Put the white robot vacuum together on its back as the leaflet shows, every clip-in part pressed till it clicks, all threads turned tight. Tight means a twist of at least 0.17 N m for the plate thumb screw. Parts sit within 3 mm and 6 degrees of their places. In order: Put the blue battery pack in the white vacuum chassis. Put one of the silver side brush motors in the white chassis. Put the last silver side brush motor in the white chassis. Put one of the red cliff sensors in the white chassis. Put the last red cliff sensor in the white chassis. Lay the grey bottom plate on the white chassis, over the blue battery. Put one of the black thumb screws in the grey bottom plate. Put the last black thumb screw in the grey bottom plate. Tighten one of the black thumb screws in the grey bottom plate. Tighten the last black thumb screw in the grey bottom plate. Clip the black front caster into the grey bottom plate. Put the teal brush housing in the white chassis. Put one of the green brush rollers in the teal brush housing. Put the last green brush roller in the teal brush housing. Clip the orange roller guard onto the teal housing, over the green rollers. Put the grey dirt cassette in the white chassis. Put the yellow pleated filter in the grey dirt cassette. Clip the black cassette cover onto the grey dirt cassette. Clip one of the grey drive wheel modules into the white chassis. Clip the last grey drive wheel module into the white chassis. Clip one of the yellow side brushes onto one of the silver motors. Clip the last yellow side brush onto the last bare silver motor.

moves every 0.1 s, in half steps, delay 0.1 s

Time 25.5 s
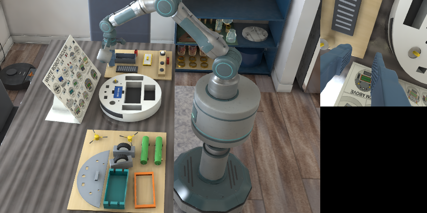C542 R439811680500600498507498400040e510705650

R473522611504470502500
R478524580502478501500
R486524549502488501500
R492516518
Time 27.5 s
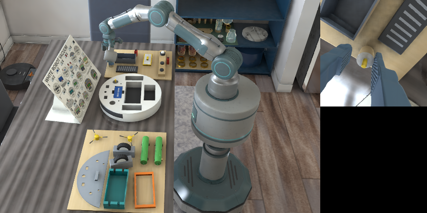C542 R434829702499600500526500404040e504723661

R496504498501500498477
hold
hold
hold
hold
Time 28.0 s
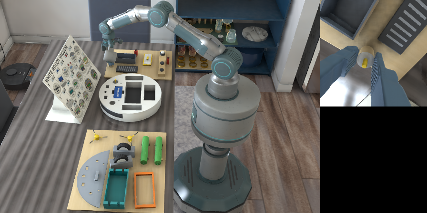C542 R434829702500600500526500404028e504723661

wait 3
R497490501
R497474501
R496446500
R495430496
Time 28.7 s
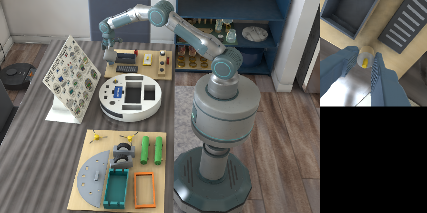C542 R435827702500600500526500404028e505722660

R498428481500504500500
R501440461500506500500
R505454423500512500500
R509464390500516500500
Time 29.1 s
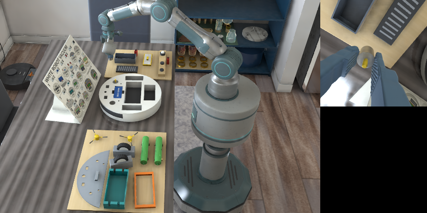C542 R435812697499600500524500403028e509710655

R510476368499520497500
R513486363499520497500
R513494363498520499500
R514494361498520499500
